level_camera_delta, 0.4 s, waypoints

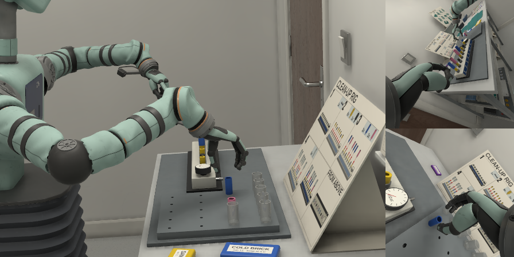R 49 482 1438, 7 100 2, 95 -7 31, 38, tips 13 14 104, 20 64 105, 5 64 105. L -120 431 1946, 17 97 -20, -62 26 74, 0, tips 28 -65 80, 24 -92 102, 5 -34 53. Base. Camera 576, -2 26 97, 100 7 0

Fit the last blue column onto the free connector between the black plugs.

R500506500500499500499t500501500i500499500m500499500 L500500500500500500500t500499500i500500500m500499500
